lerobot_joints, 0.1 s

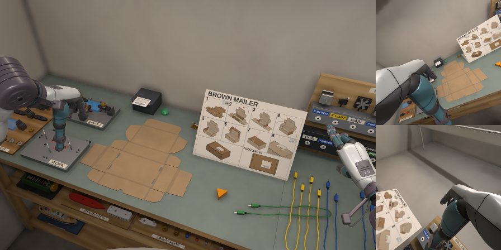R joints 43 78 -18 120 -3 -11 63, 748 -368 358, 87 13 -48, 39 45 81, 84, tips 21 -14 152, 22 125 154, 8 55 93. L joints 81 71 -18 125 77 -103 40, 564 386 427, 0 0 -100, -100 0 0, 83, tips 22 14 152, 22 -126 154, 8 -54 93. Torso joints 472. Base. Camera 35 -51 1009, 72 15 -68, 23 -97 3
{"right_j1.pos": 43.5, "right_j2.pos": 78.0, "right_j3.pos": -18.5, "right_j4.pos": 119.8, "right_j5.pos": -3.5, "right_j6.pos": -11.3, "right_j7.pos": 63.2, "right_grip.pos": 70, "right_thumb_x.pos": 21.4, "right_thumb_y.pos": -13.8, "right_thumb_z.pos": 151.8, "right_index_x.pos": 21.9, "right_index_y.pos": 125.4, "right_index_z.pos": 154.1, "right_middle_x.pos": 8.4, "right_middle_y.pos": 54.8, "right_middle_z.pos": 93.0, "left_j1.pos": 81.0, "left_j2.pos": 70.8, "left_j3.pos": -17.6, "left_j4.pos": 125.5, "left_j5.pos": 77.1, "left_j6.pos": -103.0, "left_j7.pos": 40.2, "left_grip.pos": 70, "left_thumb_x.pos": 21.5, "left_thumb_y.pos": 13.8, "left_thumb_z.pos": 151.9, "left_index_x.pos": 21.9, "left_index_y.pos": -125.6, "left_index_z.pos": 154.1, "left_middle_x.pos": 8.1, "left_middle_y.pos": -54.5, "left_middle_z.pos": 93.0, "t1.pos": 471.6, "forward.pos": 0.0, "left.pos": 0.0, "turn_left.pos": 0.0}

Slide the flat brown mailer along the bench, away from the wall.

{"right_j1.pos": 50.0, "right_j2.pos": 74.8, "right_j3.pos": -24.4, "right_j4.pos": 117.9, "right_j5.pos": 0.7, "right_j6.pos": -16.1, "right_j7.pos": 61.0, "right_grip.pos": 70, "right_thumb_x.pos": 21.2, "right_thumb_y.pos": -13.5, "right_thumb_z.pos": 151.9, "right_index_x.pos": 21.8, "right_index_y.pos": 129.5, "right_index_z.pos": 152.5, "right_middle_x.pos": 8.4, "right_middle_y.pos": 54.8, "right_middle_z.pos": 92.9, "left_j1.pos": 80.9, "left_j2.pos": 70.9, "left_j3.pos": -17.6, "left_j4.pos": 125.4, "left_j5.pos": 77.2, "left_j6.pos": -102.9, "left_j7.pos": 40.2, "left_grip.pos": 70, "left_thumb_x.pos": 21.5, "left_thumb_y.pos": 13.7, "left_thumb_z.pos": 151.9, "left_index_x.pos": 21.7, "left_index_y.pos": -129.6, "left_index_z.pos": 152.5, "left_middle_x.pos": 8.1, "left_middle_y.pos": -54.5, "left_middle_z.pos": 92.9, "t1.pos": 471.5, "forward.pos": 0.0, "left.pos": 0.0, "turn_left.pos": 0.0}
